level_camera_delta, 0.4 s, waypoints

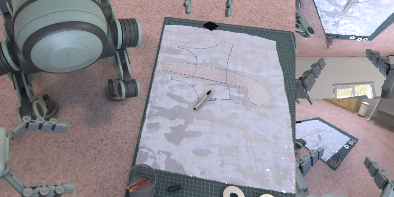R -136 471 232, 86 46 23, 28 -4 -96, 116. L 193 499 714, -2 64 -77, 99 14 10, 116. Camera 850, 1 79 62, 100 -2 0

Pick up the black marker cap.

R502502502502502501460 L498505493500505496460
